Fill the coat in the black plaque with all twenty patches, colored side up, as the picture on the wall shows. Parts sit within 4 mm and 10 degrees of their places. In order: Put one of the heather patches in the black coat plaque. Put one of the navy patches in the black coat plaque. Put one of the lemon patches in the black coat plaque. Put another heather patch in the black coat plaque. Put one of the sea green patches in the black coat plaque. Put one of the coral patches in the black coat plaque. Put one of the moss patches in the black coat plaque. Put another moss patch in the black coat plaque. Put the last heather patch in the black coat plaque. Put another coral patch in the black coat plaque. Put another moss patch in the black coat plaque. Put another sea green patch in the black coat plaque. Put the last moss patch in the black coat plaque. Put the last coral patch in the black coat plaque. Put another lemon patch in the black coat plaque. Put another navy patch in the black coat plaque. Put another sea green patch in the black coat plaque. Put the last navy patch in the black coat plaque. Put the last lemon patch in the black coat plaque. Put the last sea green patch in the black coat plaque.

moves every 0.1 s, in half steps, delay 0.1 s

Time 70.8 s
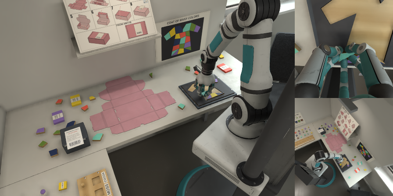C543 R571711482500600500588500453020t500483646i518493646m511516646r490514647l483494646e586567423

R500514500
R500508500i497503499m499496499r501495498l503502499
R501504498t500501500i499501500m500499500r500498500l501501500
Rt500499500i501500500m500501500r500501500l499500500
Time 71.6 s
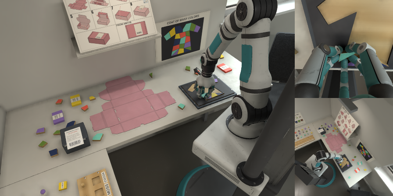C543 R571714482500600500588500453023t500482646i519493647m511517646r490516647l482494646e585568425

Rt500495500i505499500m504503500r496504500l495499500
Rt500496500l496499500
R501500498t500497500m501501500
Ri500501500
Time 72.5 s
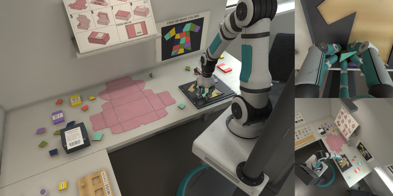C543 R571714482500600500588500452033t500476646i523493646m515520646r486520647l477492647e585568424

R503488499
R503488499499494497500t500496500i504499500m502503500r498503500l496499500
R503488499496482494500t500493500i507498500m504506500r496505500l493498500
R505488497492474493500t500493500r496505500l493498500
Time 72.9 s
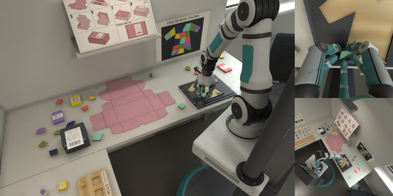C543 R572711482501600499590498456035t500474646i524492646m515521646r485521647l476492647e585567423

R507490498490470492500t500495500i505498500r497504500
R509494497489462490500
R509496497487456487500
R508500496485456487500
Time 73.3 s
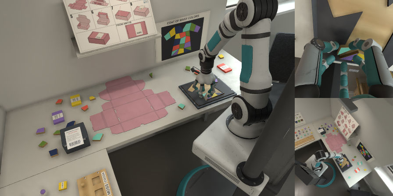C543 R573709481509599492597489480047t500468646i530490646m518525646r482526647l470490647e584568425

R508504496487458489500
R508508496490468492500
R503510499495484496500
R500510500
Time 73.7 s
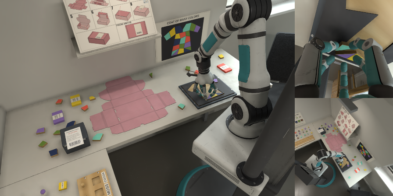C543 R575711481519597488598482508048t500468646i531490646m519525646r481526647l470490647e582570428

R503508497
R508502494
R511500493
R511498493
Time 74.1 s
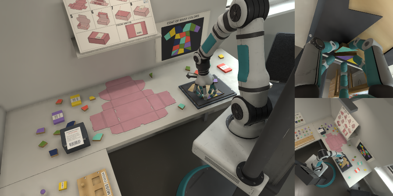C543 R576712480519597488598482509048t500468646i531490646m519525646r481526647l470490647e582570429

R511498493
R511498491
R513500492
R513500494
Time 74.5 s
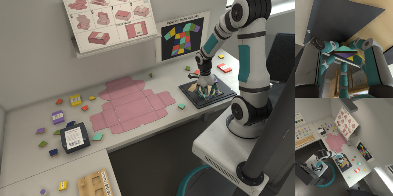C543 R578712479519597488598482509048t500468646i531490646m519525646r481526647l470490647e583570428

R510498495
R506498496
hold
hold
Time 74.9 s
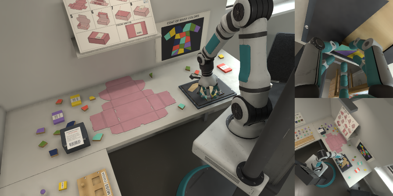C543 R579712478519597488598482508048t500468646i531490646m519525646r481526647l470490647e583569427

R499498502
R497498503
hold
R498500499
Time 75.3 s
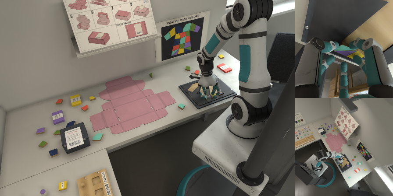C543 R579712478519597488598482509048t500468646i531490646m519525646r481526647l470490647e583570427

hold
hold
R502488501
R501478503t500499500i501500500m501501500r499501500l499500500
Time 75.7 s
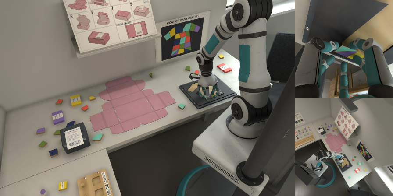C543 R579712478519597488598482509048t500468646i531490646m519525646r481526647l470490647e583569427

R500478513500496500500
R499486527499492502500
R497494554500484506500
R497498579501476511500m500501500
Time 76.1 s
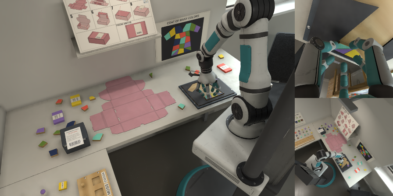C543 R578708483519598489598483513050t500467646i531490646m519526646r481527647l469490647e584570428

R495498606500468513500
R494498622502464513500
R493500630504462514500
R493500630504460514500
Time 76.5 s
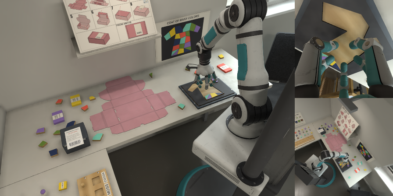C543 R576708507512599492593492536050t500467646i531490646m519527646r481527647l469490647e584577441

R493498630504460514500
R492498626506460513500
R494498609507466511500
R494500589506472508500
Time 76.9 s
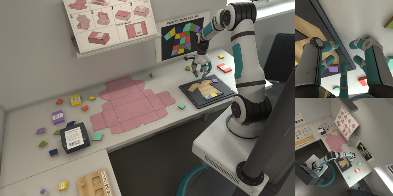C543 R574708535504600497579499561050t500467646i531490646m519527646r481527647l469490647e584588455

R497510560504480506500
R499518535503488503500
R500514513
R499504502
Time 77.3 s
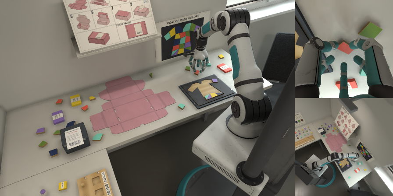C543 R573711547500600499570501571050t500467646i531490646m519527646r481527647l469490647e584595461

hold
hold
hold
hold
R503514497
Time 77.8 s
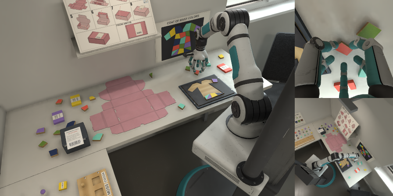C543 R573712547500600499570500571050t500467646i531490646m519527646r481527647l469490647e584595461

R503528497
R503530497
R501522498502502501500
R501510498
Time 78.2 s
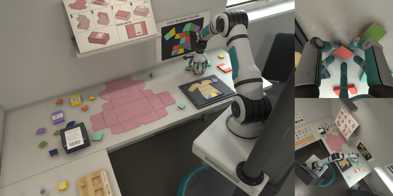C543 R574718547500600500571500571050t500467646i531490646m519527646r481527647l469490647e584597463

R501502498500500500500
hold
Rt500503500i497501500m498497500r502497500l503501500
Rt500505500i495501500m498496500r503496500l505501500
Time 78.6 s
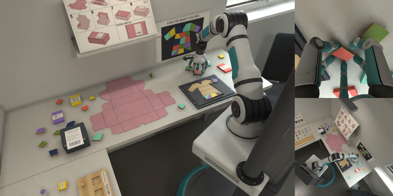C543 R574718547500600500571500571049t500467646i531490646m519527646r481527647l469490647e584598463

Rm498496500r503496500
Rt500505500i495501500m497496500r503496500l505501500
Rt500505500i495502500m497496500r503496500l505502500
Rt500499500m499500500r503496500l505502500
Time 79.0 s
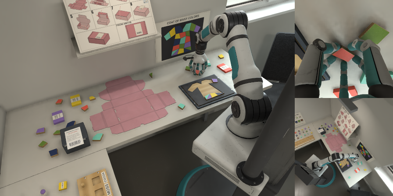C543 R574718547500600500571500571039t500473647i525492647m517523647r484522647l475492647e584598463

Rt500499500i495502500r503496500l505502500
Ri495502500r503495500l506502500
Ri495501500r503495500l501500500
R501498498i500500499r503495500
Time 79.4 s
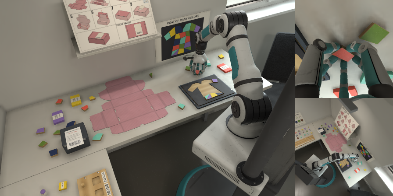C543 R574718547500600500571500571037t500471647i522493647m517524647r487517647l478493648e584598463

Rt500502499i497501498m499497499r502498498l504501498
Rt500505498i494502497m497495498r504496497l508502497
R501492498r503497497
R501482498l506501498
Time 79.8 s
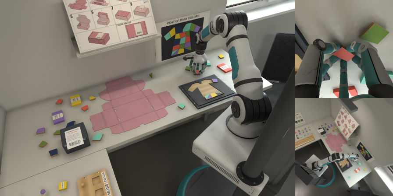C543 R574718547500600500571500571034t500472646i522493647m516523647r488516647l480494647e584598463

R501468498
R501456498t500503499
R501460498
hold
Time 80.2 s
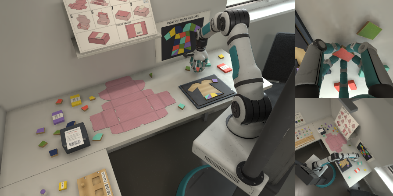C543 R574710547500600500571500571034t500472647i522493647m516523647r488516646l480494647e585594460

hold
hold
hold
R501496484500504500500
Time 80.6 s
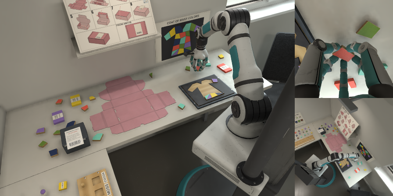C543 R574710547500600500571500571034t500472647i522493647m516523647r488516646l480494647e585594460

R502496467500510500500
R502498442502518501500
R502498417500526500500
R504496392500534500500
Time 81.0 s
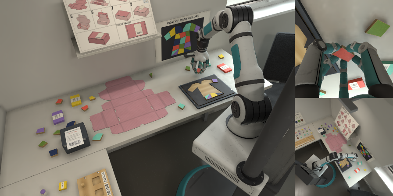C543 R574710535500600500579500561034t500472647i522493647m516523647r488516646l480494647e585587454

R505496375500540500500m497495498r502498499l506500498
R504498367500542500500
R505500369498540499500
R505500384498536499500
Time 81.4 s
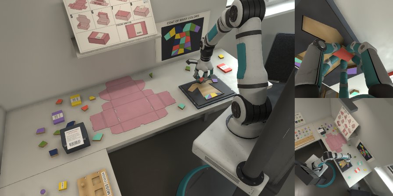C543 R575710508500600501594500535034t500472647i522493647m516523646r488516647l480494647e586574437

R503500406498530499500
R504502436497520501500
R504506461499512502500
R501512484
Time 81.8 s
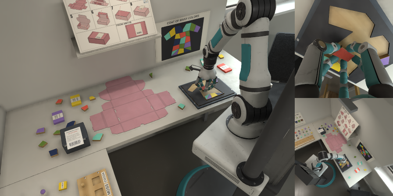C543 R576711493500600500598500518034t500472647i522493647m516523646r488516647l480494647e587570429

R500516494
R501514498498500499500
R502510501i496502498m498496498r502499499l504499498
Rt500501500i498501500m499499500r501500500l501500500
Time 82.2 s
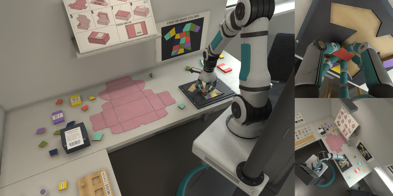C543 R576714492500600500598500518034t500472647i522493647m516523646r488516647l480494647e586571431

Rt500499500i501500500m500501500r500501500l499500500
R501498498
Rt500499500m501501500r499501500
Rt500499500i501500500r499501500l499499500
Rt500497500i503499500m502502500r498503500l497498500
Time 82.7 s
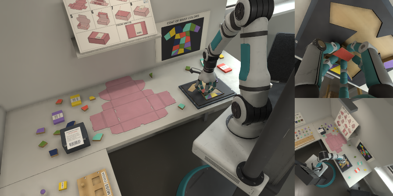C543 R576714492500600500598500518037t500471647i523493647m517524647r487517647l478494647e586571431

Rt500494500i508497500m504504500r495507500l493497500
Rt500496500m503503500r494509500l491497500
Rt500499500
Rm500499500
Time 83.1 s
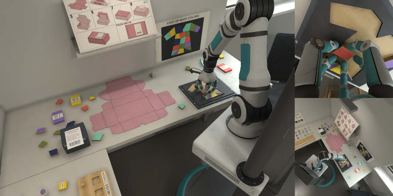C543 R576714492500600500598500518049t500466647i530490647m520527647r482524647l472491647e586571431

hold
Rm499499500l500500499
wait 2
R502496501494500500500
R502494501482500503500i500500499
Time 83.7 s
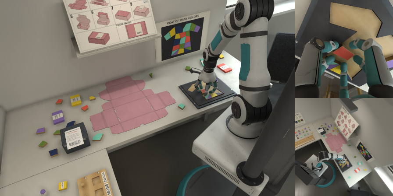C543 R576714492500600499598500518050t500467647i531490647m519526647r481526647l469490646e586571432

R503492499475500505500
R504492495475500505500
R504494493478500503500
R504496489485500501500
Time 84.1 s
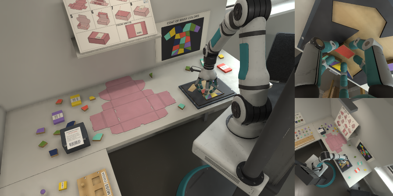C543 R576712492497598483598506517049t500467647i531490646m519526647r481526647l469490646e587574437

R502498486
R502498486
R504498489
R504500489
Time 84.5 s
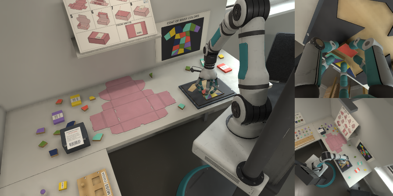C543 R577712489497597478598507517049t500467647i531490646m519526647r481526647l469490646e587574437

R502500486
R502498486
R504498489
R504498489
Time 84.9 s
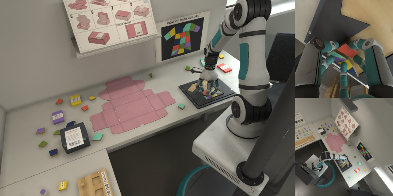C543 R577712487497598478598507517049t500467647i531490646m519526647r481526647l469490646e587573435

R502498488
R499498489
R498500493
hold
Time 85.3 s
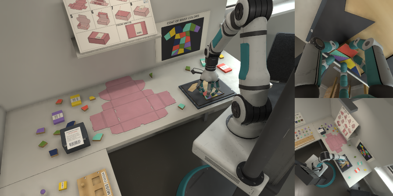C543 R577712485497598478598507517050t500467647i531490646m519526647r481526647l469490646e587572434

R502498501
R503498505
hold
R501500503
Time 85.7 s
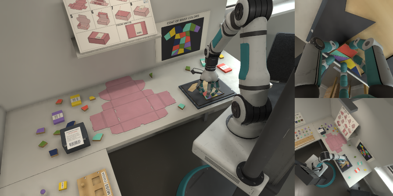C543 R577712485497598478598507517050t500467647i531490646m519526647r481526647l469490646e587573435

hold
hold
R501496498
R501488498
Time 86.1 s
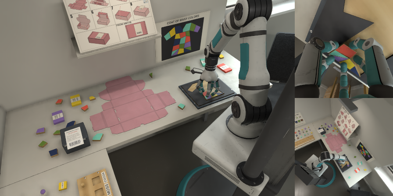C543 R577712486497598478598507517050t500467647i531490646m519526647r481526647l469490646e587573435

R498478499t500502500i499500500m499498500r501498500l501500500
R490480505501498503500t500506500i496501500m497495500r504496500l505501500
R479486514504496506500t500509500i492502500m495493500r505493500l508502500
R459492529508492509500t500511500i490503500m493491500r507491500l510503500
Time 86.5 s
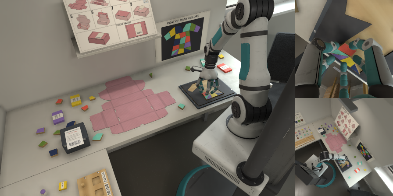C543 R575709487496598479598508519040t500472647i528491646m517523647r483523647l473491647e587572433

R438496541511488512500t500511500i489504500m493490500r507490500l511504500
R419498555514484515500t500507500i489504500m493491500r507491500l511504500
R405500566517482518500t500506500i495502500m496495500r504495500l505502500
R397500569518482521500t500504500i495502500m497496499r503496499l505502500
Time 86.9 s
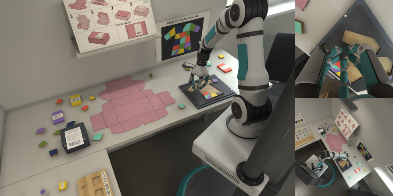C543 R558708499487598488594516531017t500483647i517495647m509513647r490514647l484495647e582574437

R397498571520482521500t500504498i497501498m497496497r503496497l504501498
R397498571523482520500t500504498i494502497m496495497r504494497l506502497
R397498569523480518500t500501500i498500500m501500500r500499500l501500500
R395498569523480518500m501501501r499501501
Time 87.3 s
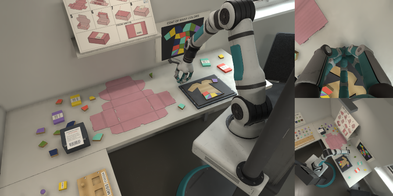C543 R535708514475597500586522546008t500487646i513496645m507510645r493510646l488496645e575580443

R395498571523482518500
R397498571523482518500
R397498571526482517500
R397500571527484515500
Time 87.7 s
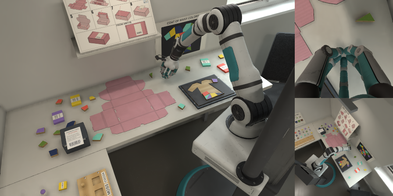C543 R511708530463592512575523562011t500486647i513495647m508511646r492511646l487496647e568588450

R402500569527484515500
R415498560523486514500
R431498549520488511500
R453508533515492507500
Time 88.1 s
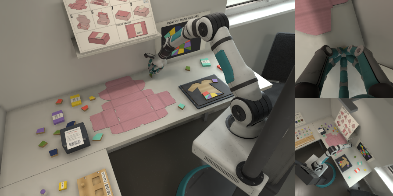C543 R492708543453586521566518573011t500486647i513495647m508511646r492511646l487496647e560597455

R473516518509496505500
R489510509
hold
hold
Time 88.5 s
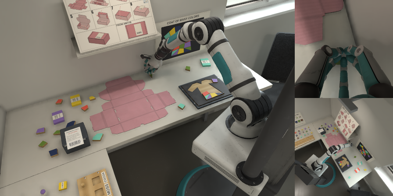C543 R488711546451584524565517574011t500486647i513495647m508511646r492511646l487496647e559600457

hold
R492506504
R485512506
R488518504
R495518503
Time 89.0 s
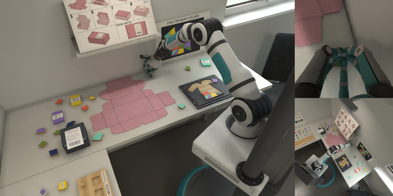C543 R486713547451584524565517574011t500486647i513495647m508511646r492511646l487496647e557603458

R500518500
R503512499
R507506498
R513504494r498501501
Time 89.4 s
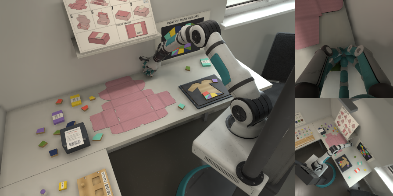C543 R486716548451584524565516574010t500486647i513495647m508511646r494510645l487496647e557605459

R521502488r497502502
R533502483r496503502
R542502480r495503503
R548502476r494503503
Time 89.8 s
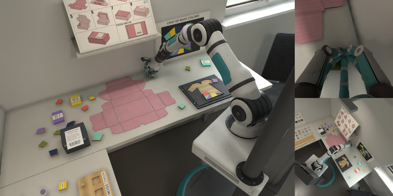C543 R491716545451584524565516574010t500486647i513495647m509511647r495509645l487496647e559601458

R549502474r494504503
R550504474r494504503
R550504474r494504503
R550502474r493504503
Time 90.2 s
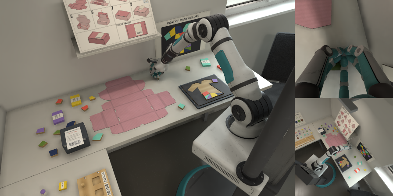C543 R500716541451584524565516575010t500486647i513495647m509511647r494510646l487496647e564595456

R550504474r492505503
R548504476
R543504478r492505503
R536504480r492505503
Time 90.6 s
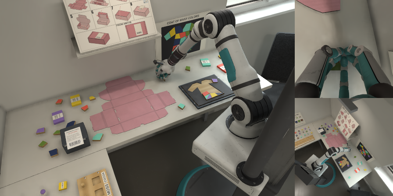C543 R510716536451584524565516574011t500486647i513495647m509511647r493510646l487496647e569591453

R526504485r491505503
R518502491
R506496496r491505504
R496488499r492505504
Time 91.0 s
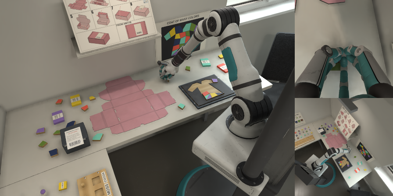C543 R515715534451584524565516574012t500486647i513495647m508511647r492511646l487496647e570589452

R496474501
R500462500r498502501
R503468499r505498498
Rr506497497
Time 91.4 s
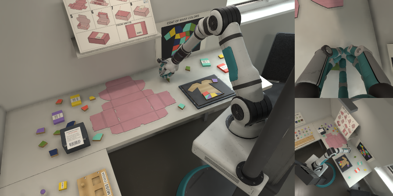C543 R514710534451584524565517574017t500486647i513495647m508511647r485515650l487496647e571587450

Rr506496497
hold
R501498498t500498500i501500500m501501500r501500500l499500500
R503494497499496496500t500495500i505499500m503504500r498504500l495499500
